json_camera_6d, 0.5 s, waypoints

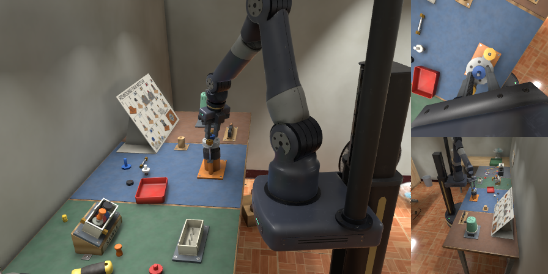R 23 -9 1295, -10 81 58, 82 -26 51, 29. Base. Camera 668, -5 -91 -40
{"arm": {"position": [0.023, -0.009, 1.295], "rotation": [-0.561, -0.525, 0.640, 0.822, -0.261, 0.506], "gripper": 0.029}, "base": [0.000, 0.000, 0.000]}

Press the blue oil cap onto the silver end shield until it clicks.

{"arm": {"position": [0.024, -0.001, 1.298], "rotation": [-0.579, -0.518, 0.630, 0.809, -0.268, 0.523], "gripper": 0.000}, "base": [0.000, 0.000, 0.000]}
